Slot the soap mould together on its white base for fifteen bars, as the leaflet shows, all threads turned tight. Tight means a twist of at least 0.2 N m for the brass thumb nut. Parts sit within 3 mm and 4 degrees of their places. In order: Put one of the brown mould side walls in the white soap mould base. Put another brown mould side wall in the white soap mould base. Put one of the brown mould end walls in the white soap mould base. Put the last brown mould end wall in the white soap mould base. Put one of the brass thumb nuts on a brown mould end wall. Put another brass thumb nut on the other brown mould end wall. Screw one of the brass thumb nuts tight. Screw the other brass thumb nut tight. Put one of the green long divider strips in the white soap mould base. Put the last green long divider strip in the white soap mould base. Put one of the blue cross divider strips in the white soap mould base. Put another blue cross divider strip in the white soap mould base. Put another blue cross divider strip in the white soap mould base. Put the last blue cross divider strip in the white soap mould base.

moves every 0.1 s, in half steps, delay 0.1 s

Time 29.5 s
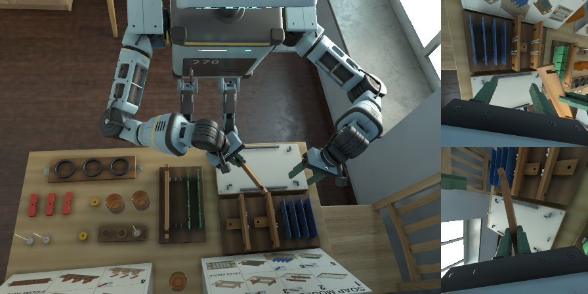C562 R545742357559581499430550449011e445728381 L593738343464591482407466514066e651709417

R531512496488468510500 L580522479476514475500
R531514496486468509500 L579520480478514477500
R531512496486468509500 L577518479478512477500
R531512496485468508500 L566514482479510481500
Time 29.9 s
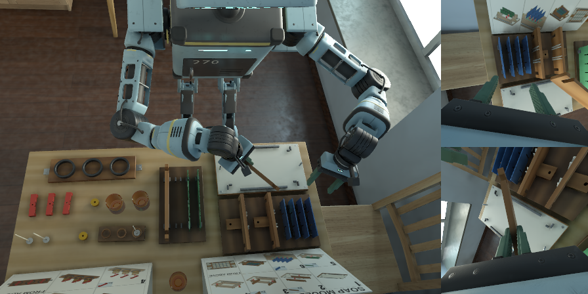C562 R551745356551586504441539429011e455724378 L611743339478593470405487528066e655709423

R530512495485468508500 L550510487484506488500
R530514495483468506500 L527506492491502495500
R530514495483468503500 L508502497
R530516495483470503500
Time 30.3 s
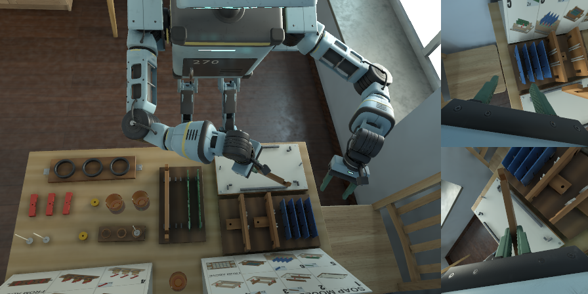C562 R558748355544590506459526412011e464720376 L622745336486591460406500534066e658709428

R530516495483470503500
R530518495483468501500
R528520493483468498500
R525522493483468498500
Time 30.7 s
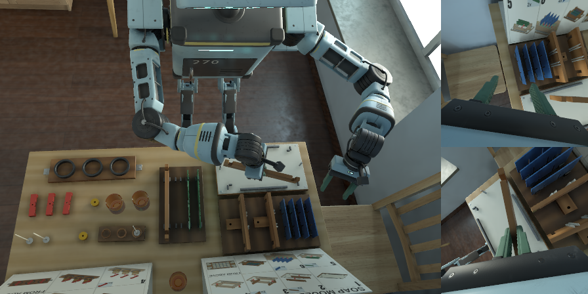C562 R564752353540591505482514403011e472718376 L622745336486591460406500534066e658709428

R525526496483470498500
R523536496486474498500
R521546498490480496500
R513550498494490497500
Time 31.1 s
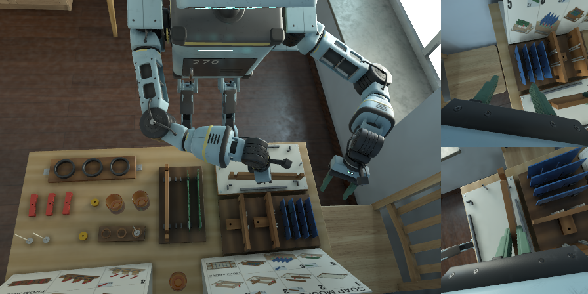C562 R570758352540592504505502400011e477719378 L622745336486591460406500534066e658709428

R504546498
R500528500
hold
hold
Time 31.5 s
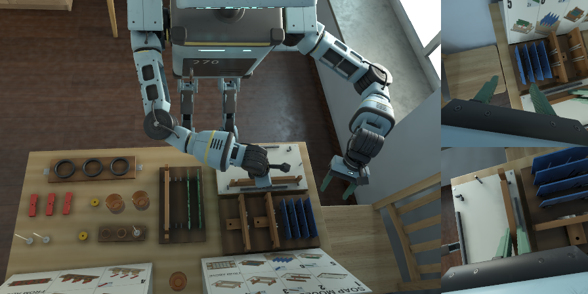C562 R571768352541591503509499400011e478723379 L622745336486591460406500534066e658709428

hold
R498500496499500501500
R500502492497500503500
R500506494
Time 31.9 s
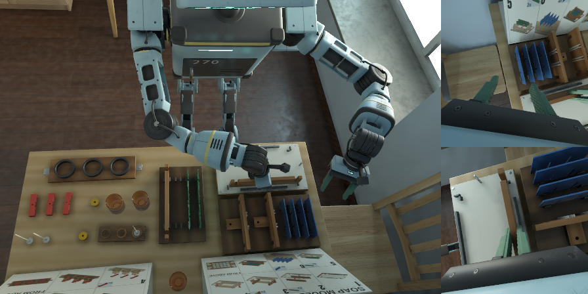C562 R571768351540592502509499400011e478723379 L622745336486591460406500534066e658709428

R500510497
R500508500
R501504501
R503506500500500500500
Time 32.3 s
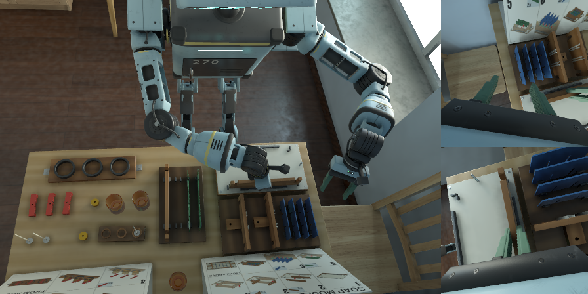C562 R571769351540591502509498400011e479723380 L621745336486591460406500534066e658709428

R501508499501500499500
R500510500
R500512500500500500500
hold
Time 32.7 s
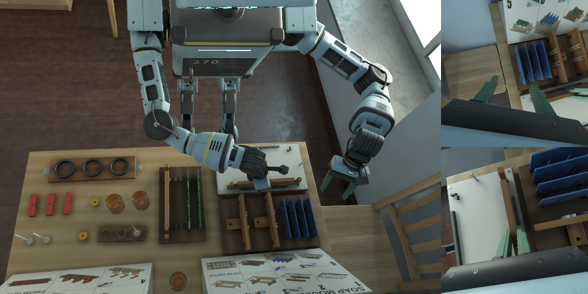C562 R571770351542591502509498400011e478724380 L621745336486591460406500534066e658709428

R501500499
R503500500
hold
hold
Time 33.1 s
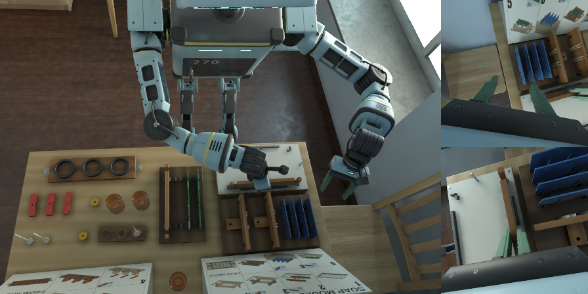C562 R571770350542591503509499400011e478724380 L622745336486591460406500534066e658709428

hold
hold
R501488501499500504500
R501476501499500507500
R501480501499500504500
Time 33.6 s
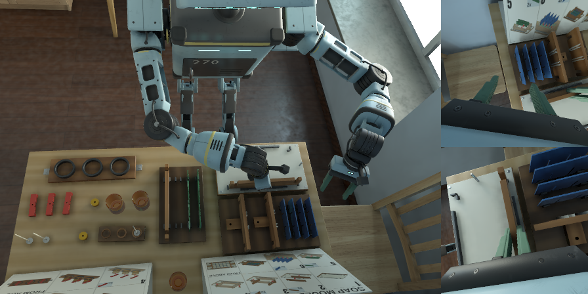C562 R571768351540592502509498400011e478723380 L622745336486591460406500534066e658709428

hold
hold
hold
hold
R500504500500500503500
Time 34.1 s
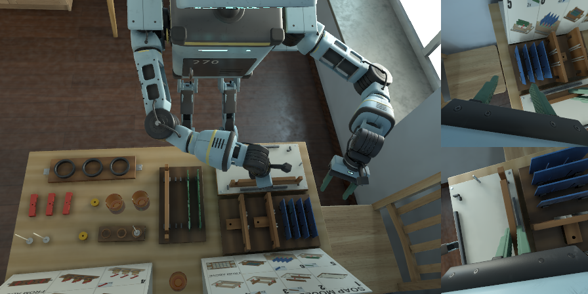C562 R571767351539592502509498400011e479721379 L622745336486591460406500534066e658709428

R499508499
R500510497500500503500
R500510500
R501506501
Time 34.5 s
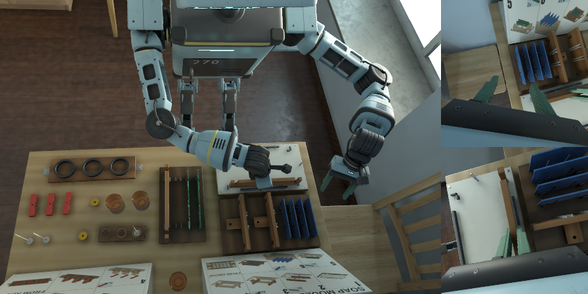C562 R571768350537593502509498400011e480721379 L622745336486591460406500534066e658709428

R503504500
R503502500500500497500
R500504500500500494500
R500508500
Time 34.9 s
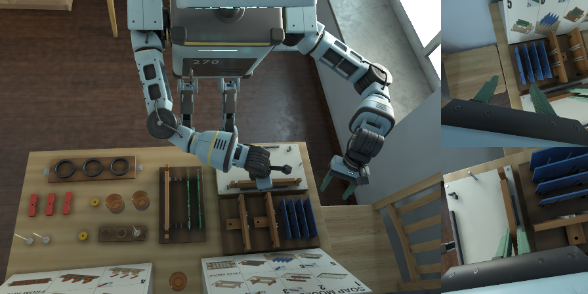C562 R571770350537593502509498400011e480722380 L622745336486591460406500534066e658709428

R500508500
R500506500
R500504500
hold
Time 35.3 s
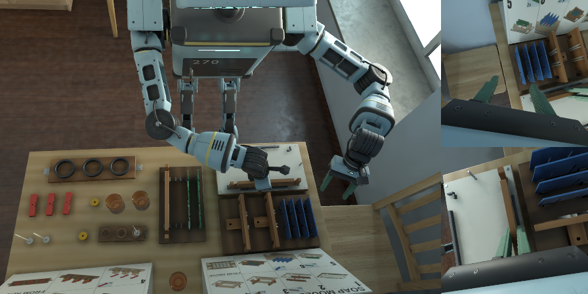C562 R571771350539592502509498400011e479723380 L622745336486591460406500534066e658709428

hold
R500502500501500501516
hold
hold
hold
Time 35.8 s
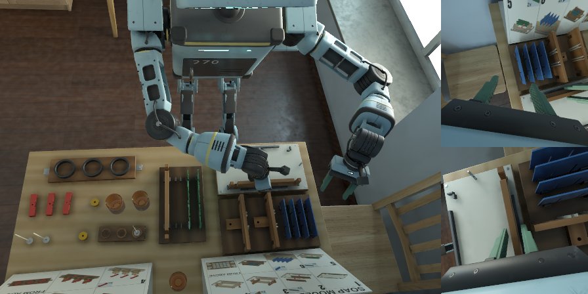C562 R571771350539592502509499400027e479723380 L622745336486591460406500534066e658709428

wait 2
R490478499
R480454498499502499500 L496500499
R470434497499508499500 L477502492500494500500
R463426496500514500500 L454506485500486500500
